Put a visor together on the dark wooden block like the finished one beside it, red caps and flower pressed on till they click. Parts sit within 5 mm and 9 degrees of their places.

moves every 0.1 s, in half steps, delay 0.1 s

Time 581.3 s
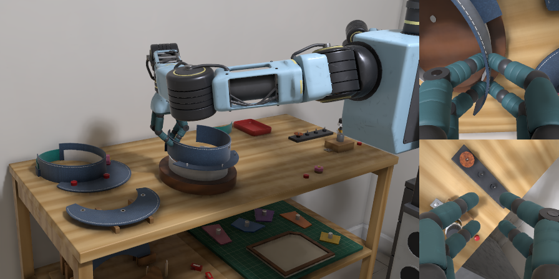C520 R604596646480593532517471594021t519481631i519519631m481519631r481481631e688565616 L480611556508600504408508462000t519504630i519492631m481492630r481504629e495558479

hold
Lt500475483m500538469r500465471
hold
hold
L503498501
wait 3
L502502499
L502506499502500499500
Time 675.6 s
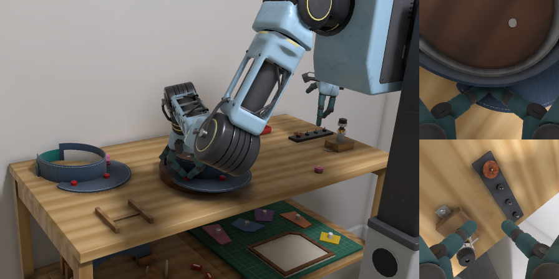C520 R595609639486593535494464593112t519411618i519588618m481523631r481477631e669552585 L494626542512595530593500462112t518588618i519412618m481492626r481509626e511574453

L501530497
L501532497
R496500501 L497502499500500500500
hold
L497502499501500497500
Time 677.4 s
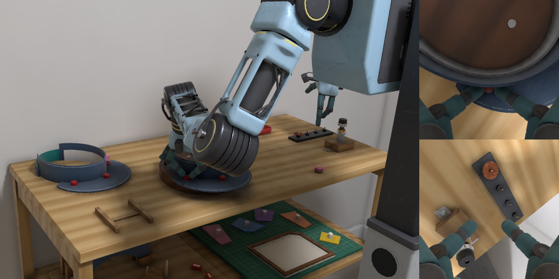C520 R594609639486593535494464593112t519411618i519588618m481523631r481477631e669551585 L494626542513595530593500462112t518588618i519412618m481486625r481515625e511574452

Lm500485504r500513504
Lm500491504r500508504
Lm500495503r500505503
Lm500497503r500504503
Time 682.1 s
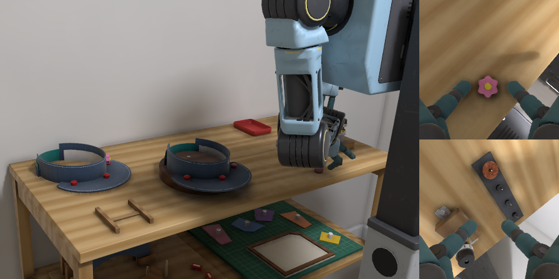C520 R594609639486593535494464593112t519411618i519588618m481523631r481477631e669551585 L588631583514574566598500480112t518588618i519412618m481470631r481530631e551581476

L499512498
L501510497
L501510497
L499510496
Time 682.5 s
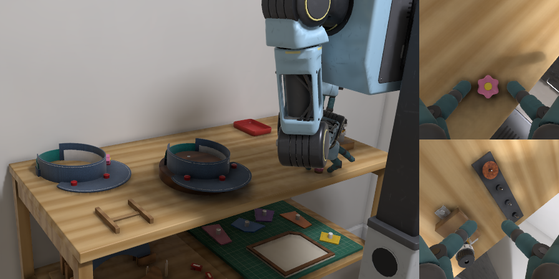C520 R594609639486593535494464593112t519411618i519588618m481523631r481477631e669551585 L588633583514574566598500480112t518588618i519412618m481470631r481530631e551581477

L499498498m500501500r500499500
hold
L499498498m500502500
Lr500499501
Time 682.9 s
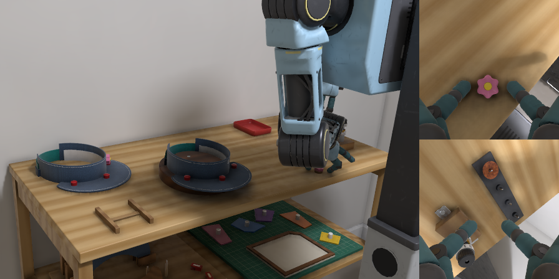C520 R594609639486593535494464593112t519411618i519588618m481523631r481477631e669552585 L588633583514574566598500479112t518588618i519412618m481470631r481530631e551581477

Lm500502500
hold
L499496496m500499500r500501500
L499488496m500499500r500501499
L499484496
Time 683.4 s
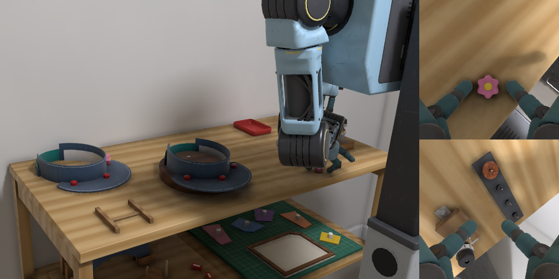C520 R594609639486593535494464593112t519411618i519588618m481523631r481477631e669552585 L588633583514574566598500479112t518588618i519412618m481472631r481529632e551581477

L501486497
hold
L499496498
hold
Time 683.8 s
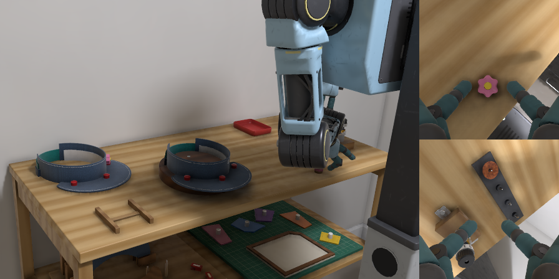C520 R594609639486593535494464593112t519411618i519588618m481523631r481477631e669551585 L588631583514574566598500479112t518588618i519412618m481471631r481530631e551581476

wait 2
Lm500505500r500495500
Lm500509501r500493502
Lm500517496r500483496
Lm500517495r500483495
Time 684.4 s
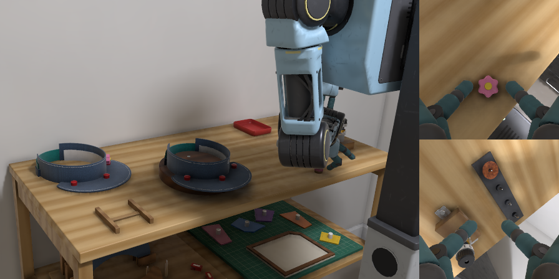C520 R594609639486593535494464593112t519411618i519588618m481523631r481477631e669551585 L588631583514574566598500479112t518588618i519412618m481474631r481527631e551581476

Lm500517494r500483495
Lm500516494r500484494
Lm500516493r500484493
hold
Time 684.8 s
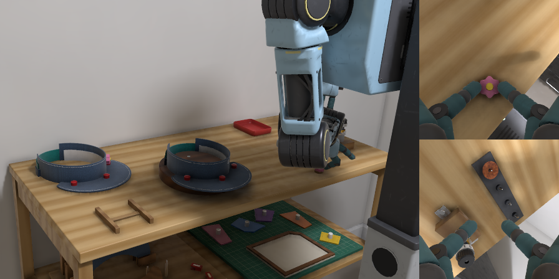C520 R594609639486593535494464593112t519411618i519588618m481523631r481477631e669551585 L588631583514574566598500479112t518588618i519412618m481483629r481518630e551581476

Lm500511496r500489496
Lm499509497r499491497
Lm499509497r499491497
hold
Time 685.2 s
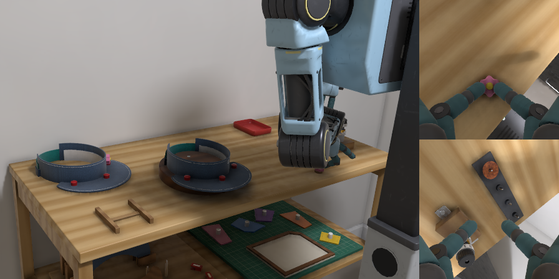C520 R594609639486593535494464593112t519411618i519588618m481523631r481477631e669552585 L588630583514574566598500479112t518588618i519412618m481488628r481513628e551581476

hold
L494488494499502506500
L486472490497508514500
L469468477493518533500
L452470462492530553500
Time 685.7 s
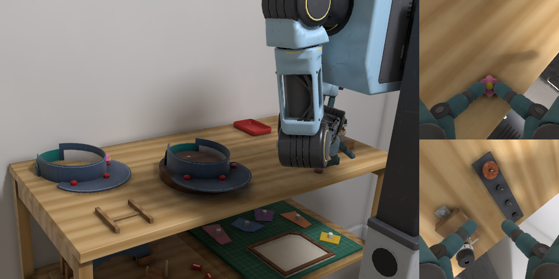C520 R594609639486593535494464593112t519411618i519588618m481523631r481477631e669552585 L587629583513574566598502478112t518588618i519412618m481488628r481513628e551581476

L437478451487538568500
L428482444483544576500e442506499
L425484444478546579500e438504504
L424486442475548579500e439500509
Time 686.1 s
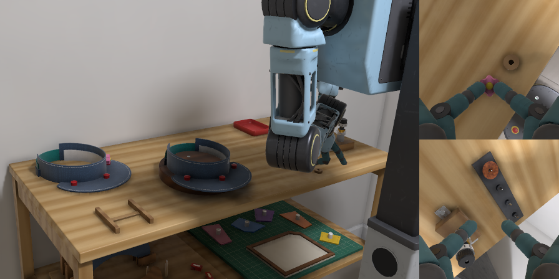C520 R594609639486593535494464593112t519411618i519588618m481523631r481477631e669552585 L578625577500580560587530461112t518588618i519412618m481488628r481513628e544582475

L424486442472548578500
L424486442466548577500
L422486443464548576500
L424488442460548574500
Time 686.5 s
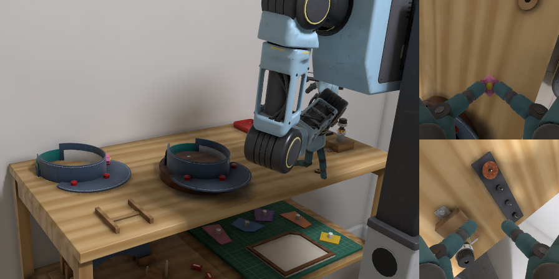C520 R594609639486593535494464593112t519411618i519588618m481523631r481477631e669551585 L566623568479583552555554436112t518588618i519412618m481488628r481513628e535582475

L423490440456548572500
L421492441453548571500e446490516
L421492441449546569500e445488519
L421494441446546567500
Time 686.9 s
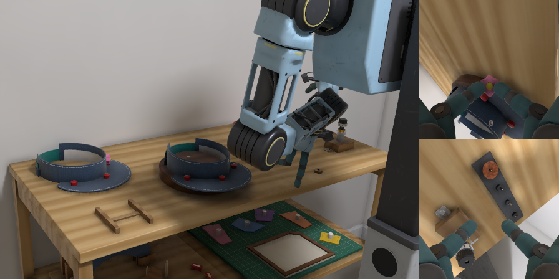C520 R594609639486593535494464593112t519411618i519588618m481523631r481477631e669551584 L554621559459581543514552415112t518588618i519412618m481488628r481513628e527581477

L422494443442544564500
L423496445442542562500
L425504451445536555500
L430512462453528545500
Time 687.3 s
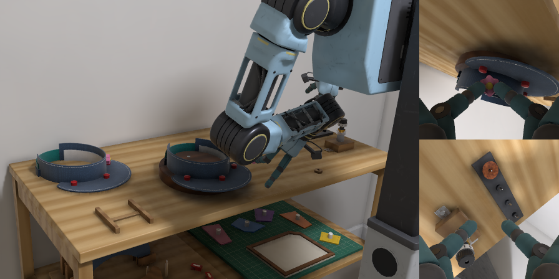C520 R594609639486593535494464593112t519411618i519588618m481523631r481477631e669551585 L541620551441574533477524406112t518588618i519412618m481488628r481513628e519579479

L441522479468518531500
L454526492
L471522500
hold
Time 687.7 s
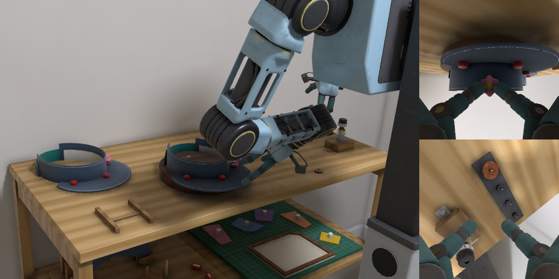C520 R594609639486593535494464593112t519411618i519588618m481523631r481477631e669551585 L531623546430567527463498407112t518588618i519412618m481488628r481513628e514577480

hold
hold
hold
L498498497499500503500
L495498496
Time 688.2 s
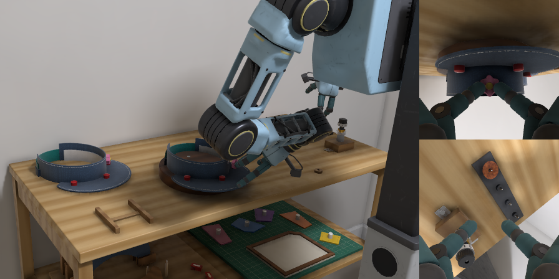C520 R594609639486593535494464593112t519411618i519588618m481523631r481477631e669551584 L530625547430566526463497407112t518588618i519412618m481488628r481513628e513577480

L492498498501500504500
L490498499
L489498502
L489498502
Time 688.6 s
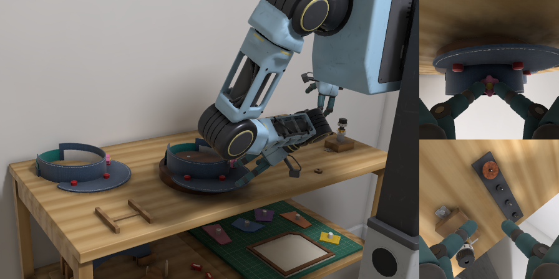C520 R594609639486593535494464593112t519411618i519588618m481523631r481477631e669551585 L528624547429565526463496407112t518588618i519412618m481488628r481513628e513577480

L489500502500500500500
L489500502
L491500501
hold
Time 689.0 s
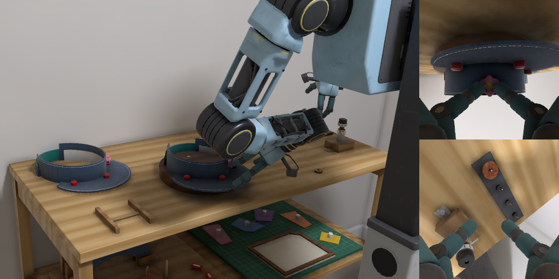C520 R594609639486593535494464593112t519411618i519588618m481523631r481477631e669551585 L527624548428565526463496407112t518588618i519412618m481488628r481513628e512576480

hold
hold
L496500498
L494500499
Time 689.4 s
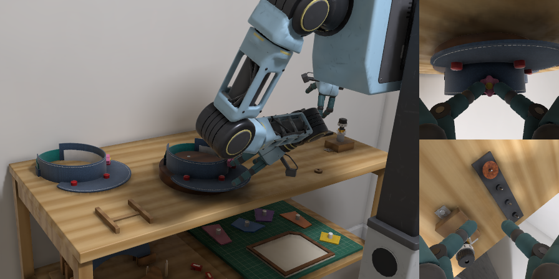C520 R594609639486593535494464593112t519411618i519588618m481523631r481477631e669551584 L527624548428565526463496407112t518588618i519412618m481488628r481513628e512576480

L493500500
L491500501
L488500500
L485500503
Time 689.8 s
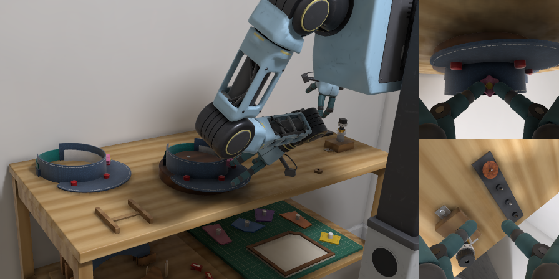C520 R595609639486593535494464593112t519411618i519588618m481523631r481477631e669551585 L526624548428565526463496407112t518588618i519412618m481488628r481513628e512576480

L483500504
L483500504
L482500505
L480500506
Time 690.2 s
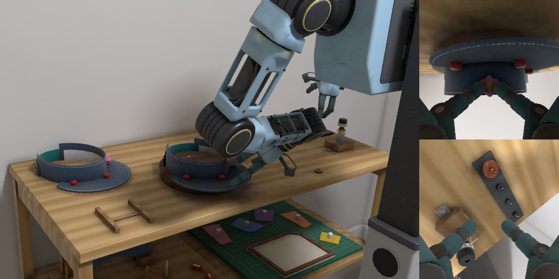C520 R595609639486593535494464593112t519411618i519588618m481523631r481477631e669552585 L526624548428565526462496407112t518588618i519412618m481488628r481513628e511576480

L477500505
L476500506
L474502507
L472502509
L470502510
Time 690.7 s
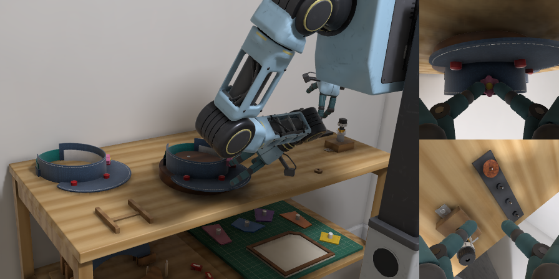C520 R595609639486593535495464593112t519411618i519588618m481523631r481477631e669552585 L526624548429565526462496407112t518588618i519412618m481488628r481513627e511576480

L469502511
L466502510
L464502511
L463502512
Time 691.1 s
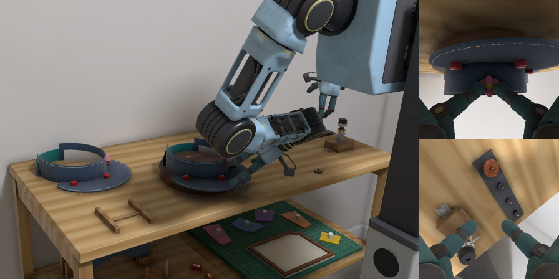C520 R595608639486593535495464593112t519411618i519588618m481523631r481477631e669552585 L526624548429565527462496408112t518588618i519412618m481488628r481513627e511576480

L494502502
hold
hold
L491502501499500498500
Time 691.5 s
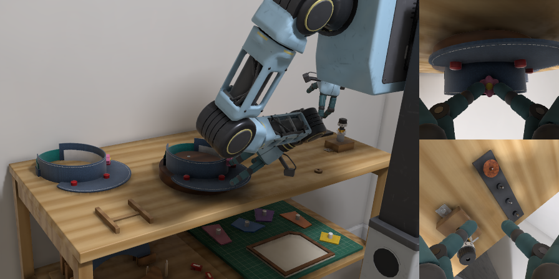C520 R595609639486593535494464593112t519411618i519588618m481523631r481477631e669552585 L526624548428564527462496407112t518588618i519412618m481488628r481513627e511576480

hold
hold
L492502498
L495502496
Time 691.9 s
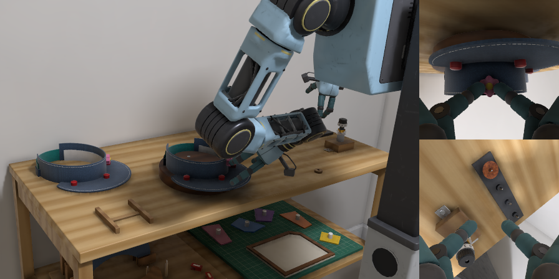C520 R595609639486593535494464593112t519411618i519588618m481523631r481477631e669552585 L526624548428564526462496407112t518588618i519412618m481488628r481513627e511576480

hold
L495502496
L495502496
hold
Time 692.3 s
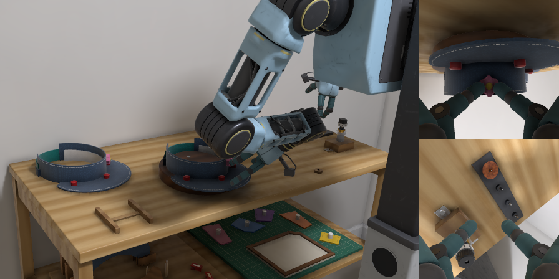C520 R594609639486593535494464593112t519411618i519588618m481523631r481477631e669552585 L526624548428565527462496408112t518588618i519412618m481487628r481513628e511576480

hold
Lm500491500r500509500
Lm500493498r500507498
Lr500507498
Lm500493498r500509499
Lm500490499r500512500
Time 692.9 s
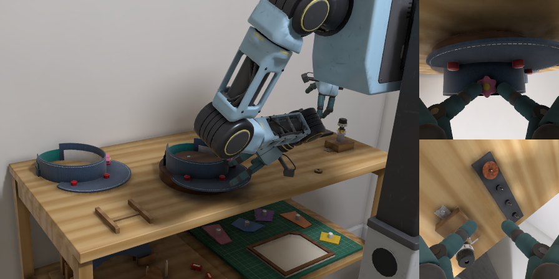C520 R594609639486593535494464593112t519411618i519588618m481523631r481477631e669552585 L525624547429565526462496407112t518588618i519412618m481483626r481518626e511576479

Lm500487501r500510501
Lm500487503r500506502
Lm500496503r500502503
Lm500500503r500500503
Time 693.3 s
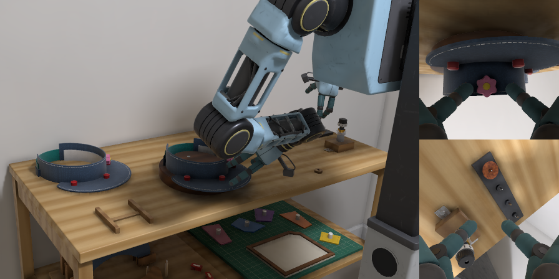C520 R594609639486593535494464593112t519411618i519588618m481523631r481477631e669551585 L525624548429565526462496407112t518588618i519412618m481471627r481529627e511576479

Lm500501503r500500503
Lr500501502
hold
Lm500500501
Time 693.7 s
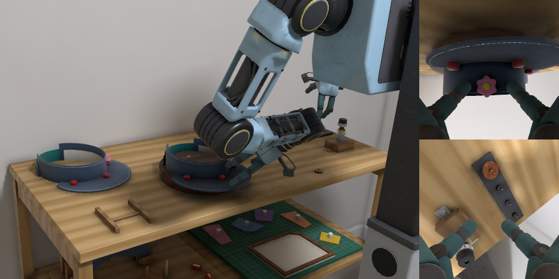C520 R594609639486593535494464593112t519411618i519588618m481523631r481477631e669551584 L525624548429565526462496407112t518588618i519412618m481470631r481530631e511576479

hold
L502498496
L512492492
L526484488499500498500
L543462482497500488500
L557442477491500475500
L561428477489500464500e523510487
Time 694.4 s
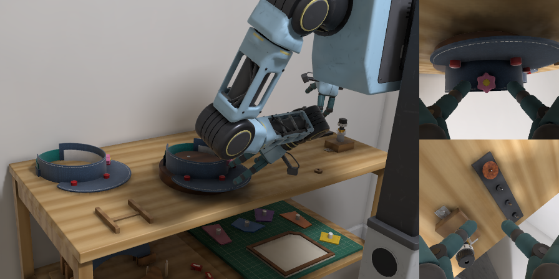C520 R594609639486593535494464593112t519411618i519588618m481523631r481477631e669551584 L528622546430566526462496407112t518588618i519412618m481470631r481530631e512576479

L560426478485500459500e559524462
L548436483489500464500e581528452
L533452485490498473500e585526452
L517470489495498484500e562516467
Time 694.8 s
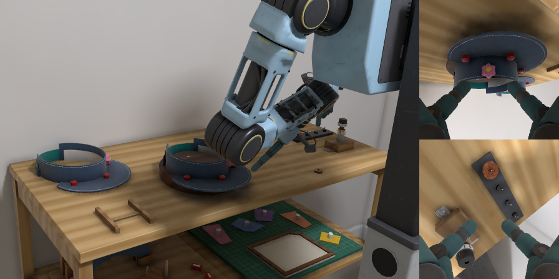C520 R594609639486593535494464593112t519411618i519588618m481523631r481477631e669551585 L538612543445581521461497408112t518588618i519412618m481470631r481530631e519579475

hold
hold
hold
hold
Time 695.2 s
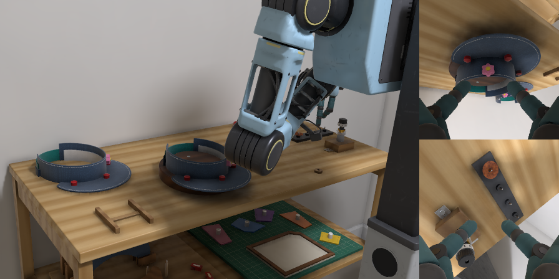C520 R594609639486593535494464593112t519411618i519588618m481523631r481477631e669551585 L540608542450585518462497408112t518588618i519412618m481470631r481530631e526581470

hold
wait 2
R485500481498498501500 L478500495501500497500e498500482
R467500460493496504500 L451500491501502494500e490496463
R437502429488494508500 L410500487504502488500e466488444
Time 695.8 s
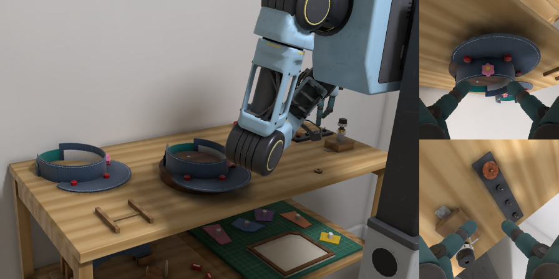C520 R594609639486593534494465593112t519411618i519588618m481523631r481477631e669552584 L540608542450585518462498408112t518588618i519412618m481470631r481530631e526581470

R415502403485492510500 L375498484506504484500e440478429
R399504385483490514500 L348498482507504481500e419466424
R389504377481490515500 L335498481509504480500
R385506372479490516500 L332496481509504480500
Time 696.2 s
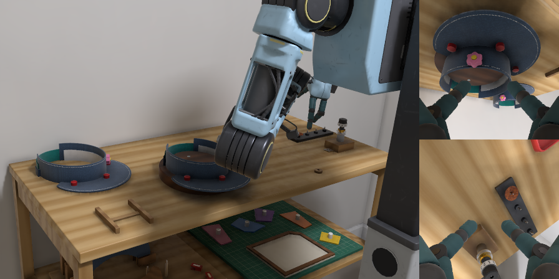C520 R583610626480594527492471595112t519411618i519588618m481523631r481477631e665556584 L524609540458588520460502408112t518588618i519412618m481470631r481530631e519579460

R384506370479488516500 L332494481510504482500
R386506369479488516500 L340494482510504482500
R386506369479488516500 L351494485508502483500
R386506369479488516500 L380496488507502486500
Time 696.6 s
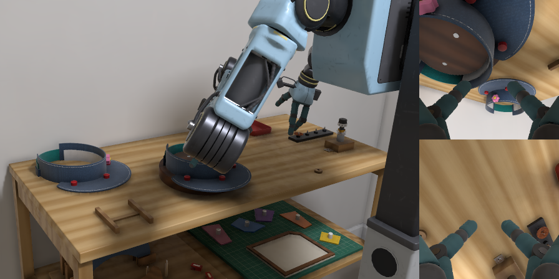C520 R564611607471594516489480597112t519411618i519588618m481523631r481477631e654565581 L498609538468592525459510409112t518588618i519412618m481470631r481530631e506570449

R387506371480488518500 L412496490
R387506371480488518500e420534466 L448496493504500495500
R389506370481490519500e420530461
R390506371481490519500
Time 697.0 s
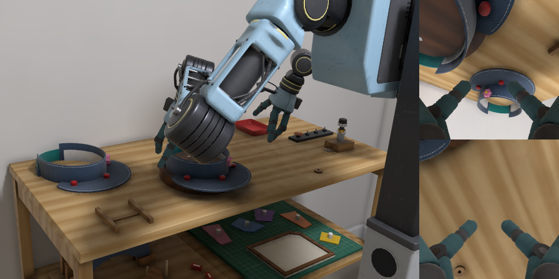C520 R545612586463593504484490598112t519411618i519588618m481523631r481477631e641571575 L481609537475593528459516410112t518588618i519412618m481470631r481530631e500565445

R392508375481490519500
R405518395484490515500
R423530419487492513500
R448540450
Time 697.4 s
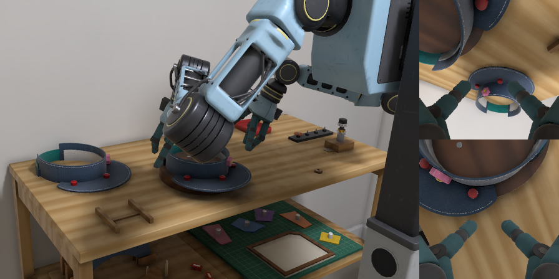C520 R527614567454589493479497598112t519411618i519588618m481523631r481477631e628575569 L480608537475593528459516410112t518588618i519412618m481470631r481530631e500564445

R469542475
R487532492
R498518497
hold
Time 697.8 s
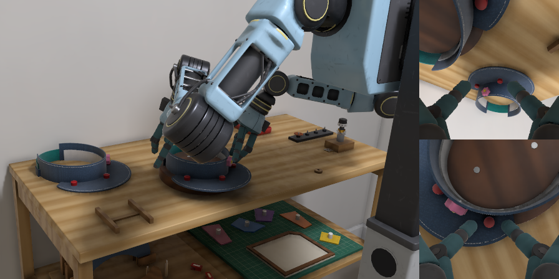C520 R520620561452587489477500597112t519411618i519588618m481523631r481477631e623576565 L480608537475593528459516410112t518588618i519412618m481470631r481530631e500564445

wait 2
R503500501
hold
R504500502
R507500503 L506498501
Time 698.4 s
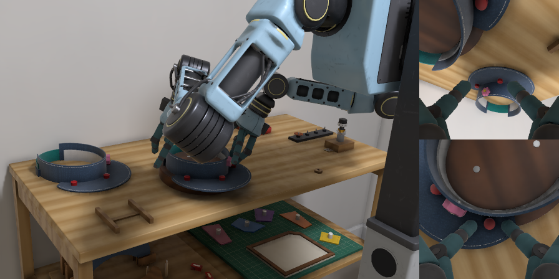C520 R520621560451587489477500597112t519411618i519588618m481523631r481477631e623576564 L480608537475593528459516410112t518588618i519412618m481470631r481530631e500564445

R507500503
hold
hold
hold
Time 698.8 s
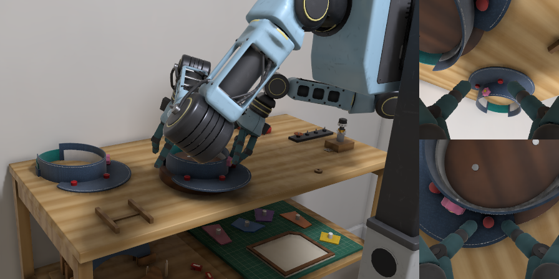C520 R520621561451587489477500597112t519411618i519588618m481523631r481477631e624576565 L480608537475593528459516410112t518588618i519412618m481470631r481530631e500564445

R500502500
R499504498
R499508498
R500512500
R502514499
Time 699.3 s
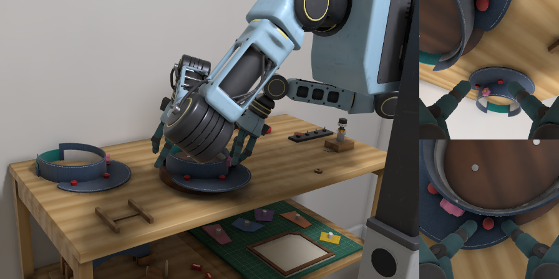C520 R520622561451587489477500597112t519411618i519588618m481523631r481477631e623576564 L480608537475593528459516410112t518588618i519412618m481470631r481530631e500564445

R502514499
hold
hold
hold
